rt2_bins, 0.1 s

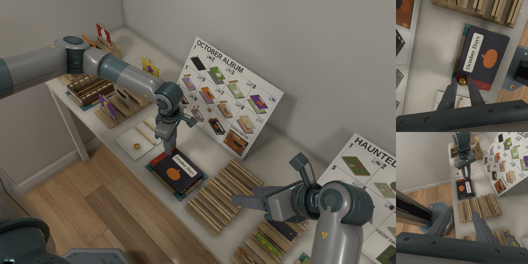R 517 -299 261, -3 64 -76, 93 -26 -26, 60. L 577 59 47, 0 0 -100, -92 -39 0, 29. Base. Camera 170 -423 922, 47 41 -78, 70 -71 5

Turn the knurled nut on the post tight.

0 128 128 128 128 128 128 135 128 128 128 128 128 170 197 128 128 128
